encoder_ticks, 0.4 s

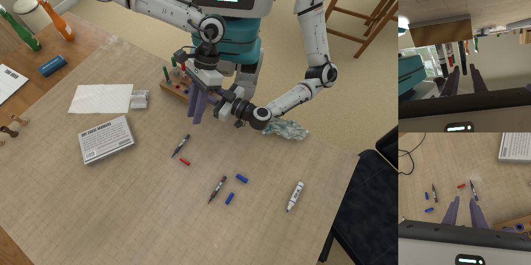R joints 116 9 -107 100 83 -82 -39, 506 -17 1026, 50 -14 -86, -69 -66 -30, 29. L joints 37 30 -50 92 133 -68 97, 359 -51 990, -36 -93 -2, 93 -36 0, 30. Torso joints 367. Camera 815 112 1598, -41 -16 -90, -23 97 -7
3363,2148,835,3187,2990,1117,1609,29,2466,2392,1478,3097,3559,1271,3149,30,367

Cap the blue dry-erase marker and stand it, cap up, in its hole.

3342,2150,844,3162,2986,1140,1632,29,2472,2398,1485,3102,3565,1266,3158,30,367
